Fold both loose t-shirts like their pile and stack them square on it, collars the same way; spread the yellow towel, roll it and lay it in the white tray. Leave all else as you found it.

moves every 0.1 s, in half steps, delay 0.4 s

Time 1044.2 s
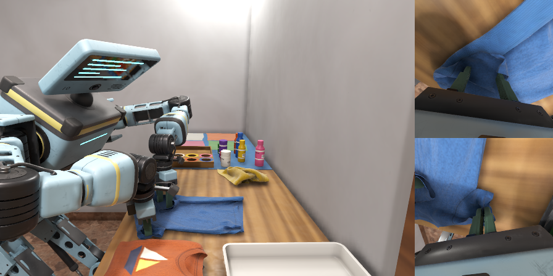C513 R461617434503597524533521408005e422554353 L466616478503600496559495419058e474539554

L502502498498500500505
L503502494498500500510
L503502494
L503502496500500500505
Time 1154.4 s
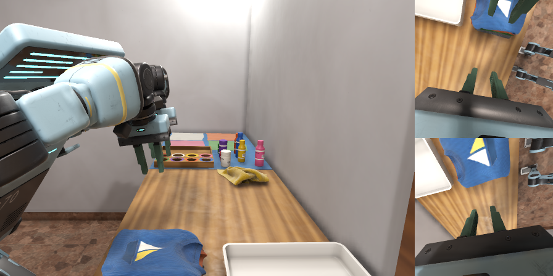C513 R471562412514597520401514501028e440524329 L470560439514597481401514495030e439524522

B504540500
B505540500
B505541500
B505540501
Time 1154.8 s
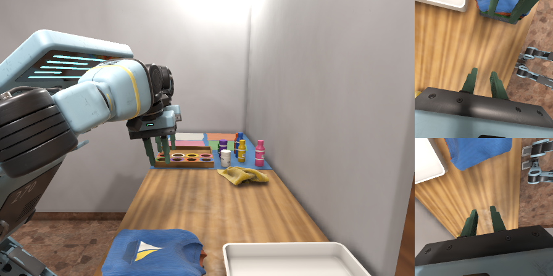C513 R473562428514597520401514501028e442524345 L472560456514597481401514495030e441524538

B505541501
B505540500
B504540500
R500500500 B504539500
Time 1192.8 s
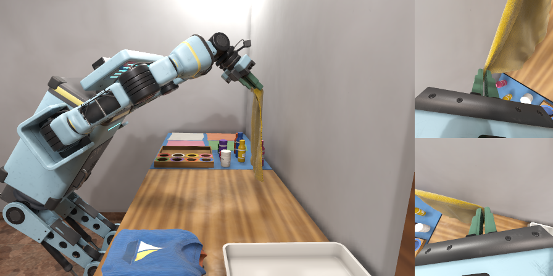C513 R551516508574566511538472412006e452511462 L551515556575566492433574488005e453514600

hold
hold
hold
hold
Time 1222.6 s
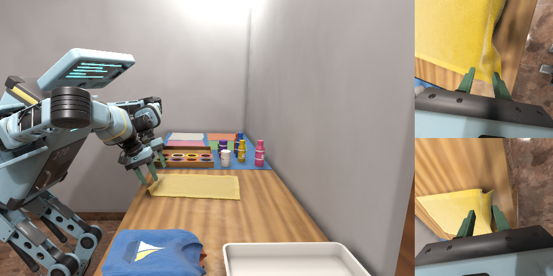C513 R448609509536593508407536508039e412526435 L450608549535593485407536509040e429546634

R500504498503500531500 L498506502503500531500
R500502500503500521500 L498504502501500520500
hold
hold
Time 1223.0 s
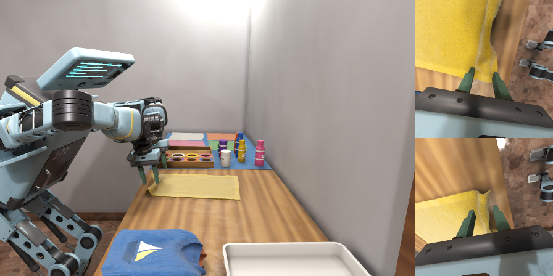C513 R449609509512599511401511509039e413528435 L450609549511599487401512509040e429547632

hold
R502506498 L500508500
R502514498 L498514500
R502518500 L496518499
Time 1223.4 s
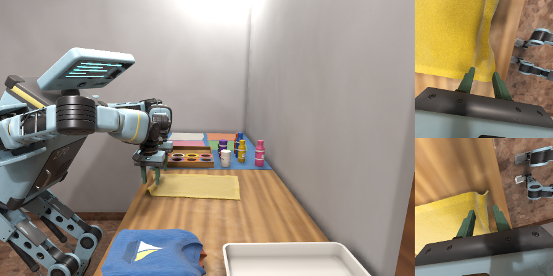C513 R449610509500599512400499509039e415532436 L449609549498599488400499509040e430549631

R502516500 L498518500
R500516500e502500502 L498518502
R500516500 L496518501
R502514500 L496518499
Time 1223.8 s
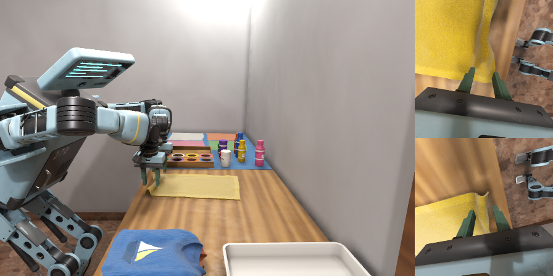C513 R449612509501599512400499509039e415533436 L449611549498599488400500509040e430550631

R502516500 L496516499
L498510500
L500504502500500500497
hold
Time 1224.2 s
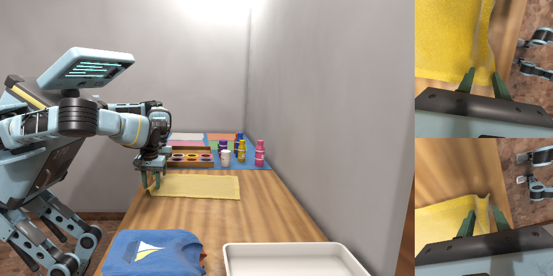C513 R449615509501599512400500510039e415533437 L448615549499599488400500509040e430551631

hold
hold
hold
R500500500500500500492 L502504500500500500494
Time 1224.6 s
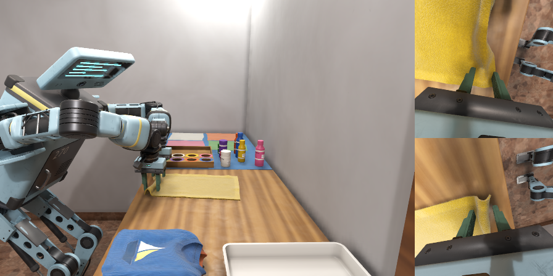C513 R449616509501599512400500510039e416535437 L448617549499599488400500509037e430552631

R502500498500500500486 L504504501500500500490
L504504499502500500493
R502502500500500500480 L504504499502500500490
L506504499
R502500500500500500473 L506504501500500500495
L506504501
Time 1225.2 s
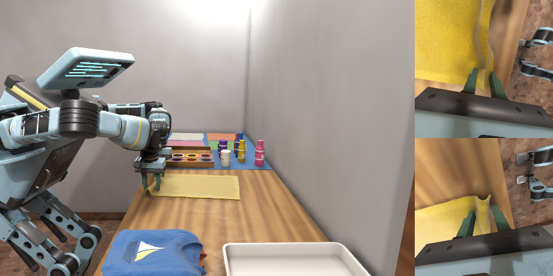C513 R449616509501599512400500509039e416535437 L449617549499599487400500509027e430552631

R502500500500500500490 L506504501500500500495
R502500500500500500495 L506504499
R502500500500500500494 L506504499e500494500
L506504501
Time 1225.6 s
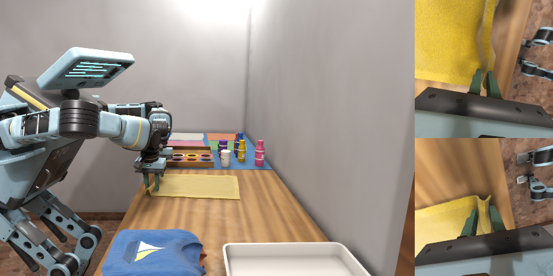C513 R450617509501599512400500509021e416535437 L450617549499599488400500509012e431552630

L506502501
hold
hold
R500500500500500500490 L502504500
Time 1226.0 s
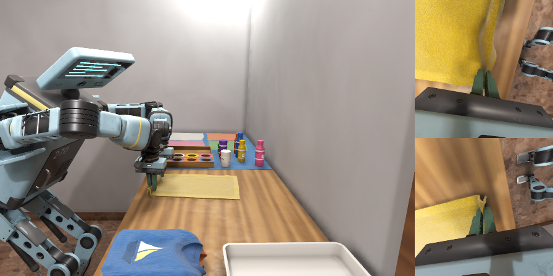C513 R450616509501599512400500509005e416535437 L451617549499599488400500509006e431552630

hold
hold
R492492501 L496490499
R482482501 L490478500
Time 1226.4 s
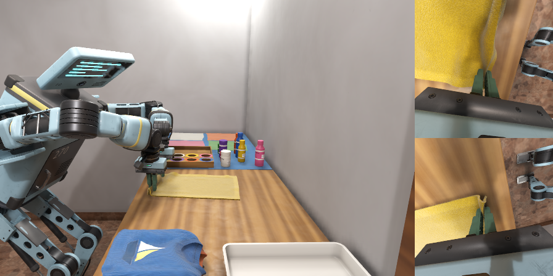C513 R450616509501599512400500509005e416535437 L451617549499599488400500509006e431552629

R478476501 L488472502
R480476501 L488470502500500502500
R486476502499500504500 L488472500499500506500
R490476502501498508500 L490474500501500508500
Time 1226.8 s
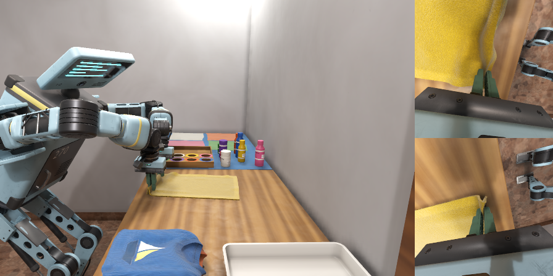C513 R449615509501599512400500510005e416534437 L451615549499599488400500509006e431551630

R491476503500498510500 L492476501501500508500
R492476501501500508500 L492476499501500508500
R494482501501500508500 L494482501500500510500
R496488499502500512500 L498488500500500512500
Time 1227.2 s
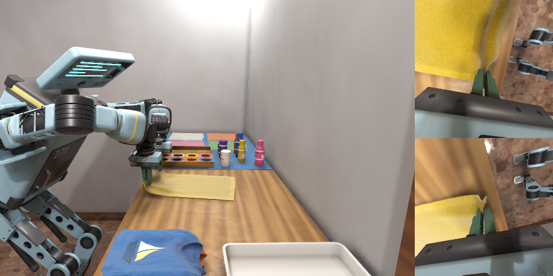C513 R445610509499599512400498509005e414531436 L448609549497599488400498509006e430549631

R506496499503500519500 L506496499501500518500
R516500498502500525500 L516500498502500525500
R527502498502500529500 L527504498504500527500
R531504499502500529500 L531504499504500527500e512508463
